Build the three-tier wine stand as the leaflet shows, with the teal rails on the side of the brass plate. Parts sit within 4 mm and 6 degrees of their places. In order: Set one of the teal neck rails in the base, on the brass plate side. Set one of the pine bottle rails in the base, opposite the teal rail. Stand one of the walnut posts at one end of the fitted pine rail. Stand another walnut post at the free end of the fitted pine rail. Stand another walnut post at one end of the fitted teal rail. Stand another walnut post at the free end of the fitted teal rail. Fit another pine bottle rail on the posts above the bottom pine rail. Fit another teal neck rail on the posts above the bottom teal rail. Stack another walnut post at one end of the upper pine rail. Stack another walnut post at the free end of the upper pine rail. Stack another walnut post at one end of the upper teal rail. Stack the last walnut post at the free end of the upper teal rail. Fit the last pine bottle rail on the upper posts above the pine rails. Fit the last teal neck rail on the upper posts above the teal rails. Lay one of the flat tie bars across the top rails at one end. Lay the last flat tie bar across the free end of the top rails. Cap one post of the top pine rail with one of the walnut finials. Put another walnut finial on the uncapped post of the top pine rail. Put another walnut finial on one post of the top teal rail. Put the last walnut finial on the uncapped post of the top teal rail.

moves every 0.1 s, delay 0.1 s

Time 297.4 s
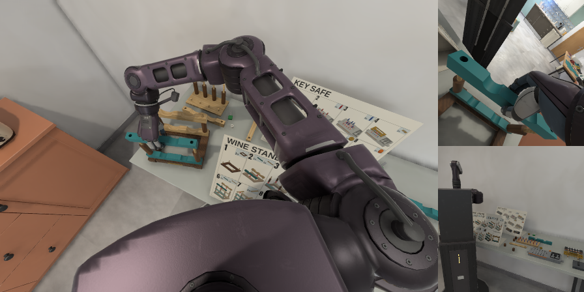C563 R455612311503600509486509401019t512523604i520555605m505555605r491536547l482535543e517550320

R500493499
R500495499
hold
hold
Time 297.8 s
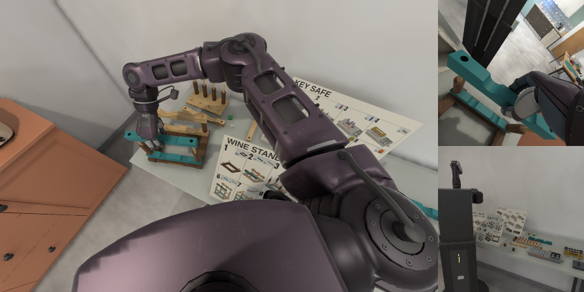C563 R456610311503600509486509401019t512523604i520555605m505555605r491536547l482535543e517549320

hold
Rt503514496
hold
hold
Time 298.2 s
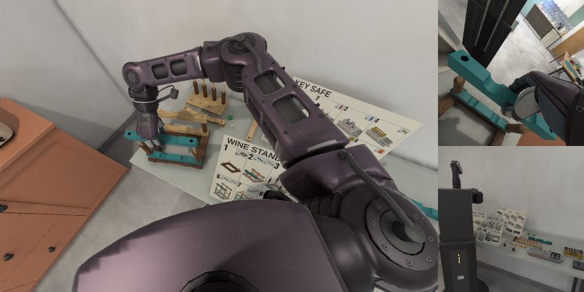C563 R456610311503600509486509401019t513523604i520555605m505555605r491536547l482535543e517549320

hold
R500500499497500500500
R500501499494501501500
R500502500493502502500
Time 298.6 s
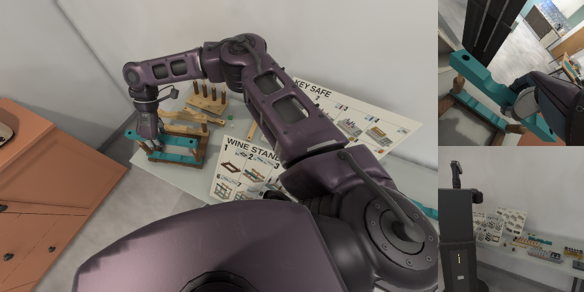C563 R456610311503600507486507401019t514523604i520555605m505555605r491536547l482535543e517549320

R500502500493502502500e503505500
R500503499
R499504498
R499506498
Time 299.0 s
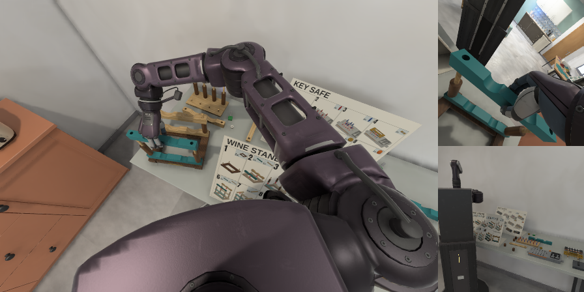C563 R456612310501600499484499401019t514523604i520555605m505555605r491536547l482535543e518553320

R500505499
R500505499
R500505499
hold
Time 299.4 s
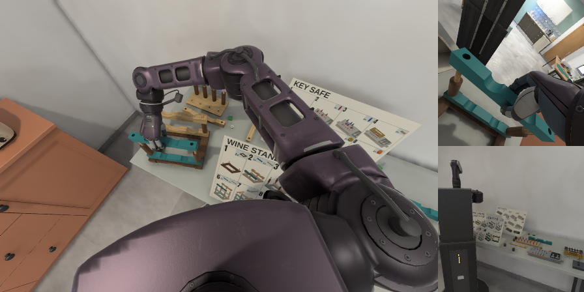C563 R456614310501600499484499401019t514523604i520555605m505555605r491536547l482535543e518554320

hold
hold
R500496499
R500493499e499493501
R500490499e499489501
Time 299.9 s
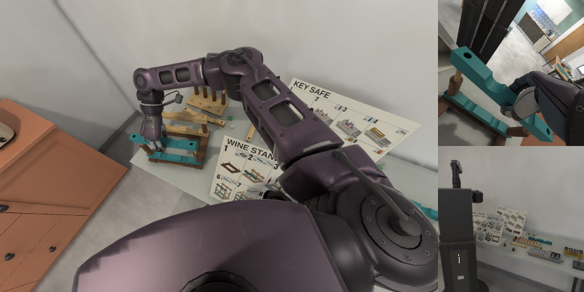C563 R456615310501600499484499401019t514523604i520555605m505555605r491536547l482535543e518555320

R500489499e500488500
R500491499t501514496e501489500
R500495499
R500498498
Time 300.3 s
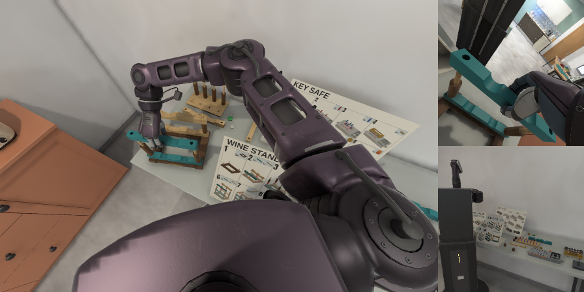C563 R456612311501600499484499401019t513523604i520555605m505555605r491536547l482535543e518551320

R499497499499500500500
hold
hold
hold
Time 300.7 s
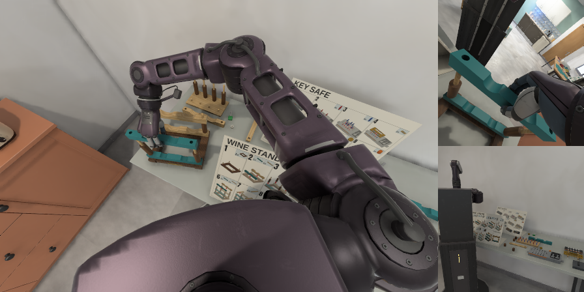C563 R456611311501600498484499401019t513523604i520555605m505555605r491536547l482535543e517550320

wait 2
R500503498501499501500
R501506498502498501500
R501509498
R500508499
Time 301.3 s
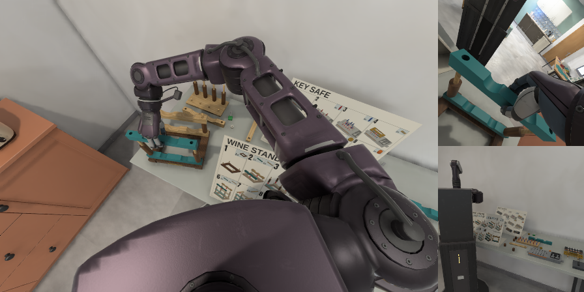C563 R456612310500600499485499401019t513523604i520555605m505555605r491536547l482535543e517550320

R499507499
R499505499
R500503499
hold
